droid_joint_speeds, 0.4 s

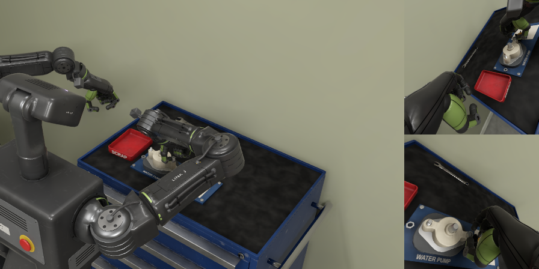R joints 106 21 -107 104 65 -82 101, 511 -51 1022, -1 0 -100, 97 -26 0, 7, tips 18 31 106, 18 62 107, 6 44 68, -10 42 60, -22 40 55. L joints 115 62 -103 108 95 -59 15, 495 228 1103, -1 -1 -100, -84 53 0, 11, tips 18 -29 106, 18 -65 108, 7 -44 74, -10 -40 66, -21 -39 59. Torso joints 445. Base. Camera -595 -804 2111, 69 41 -59, 55 -84 6

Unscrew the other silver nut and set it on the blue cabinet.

[-0.09, -0.56, 0.03, -0.77, 0.60, -0.90, 1.36, 0.93, 0.000, 0.000, 0.000, 0.000, 0.000, 0.000, 0.000, 0.000, 0.006, 0.000, -0.002, 0.002, 0.000, 0.000, 0.005, 0.00, 0.00, 0.00, 0.00, -0.01, 0.00, 0.01, 0.89, 0.000, 0.000, 0.000, 0.000, 0.000, 0.000, 0.000, 0.000, 0.000, 0.000, 0.000, 0.000, 0.000, 0.000, 0.000, 0.001, 0.000, 0.000, 0.000]
